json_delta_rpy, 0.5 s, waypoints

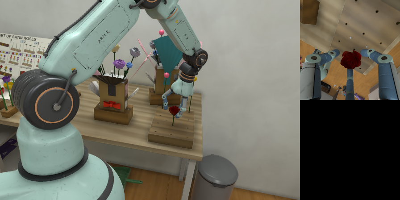R 217 -465 80, 6 19 -98, -54 -82 -19, 60, tips 0 -38 146, 33 19 146, -33 19 146. Base. Camera -524 -73 570, 83 -31 -47, -31 -95 7

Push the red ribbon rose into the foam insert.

{"arm": {"position": {"x": -1.6, "y": -1.3, "z": 2.4}, "rotation": {"roll": -11.1, "pitch": 3.8, "yaw": 18.1}, "thumb": {"thumb_x": 0.0, "thumb_y": -0.1, "thumb_z": 0.0}, "index": {"index_x": 0.6, "index_y": 0.2, "index_z": -0.1}, "middle": {"middle_x": 0.6, "middle_y": 0.3, "middle_z": -0.1}}}
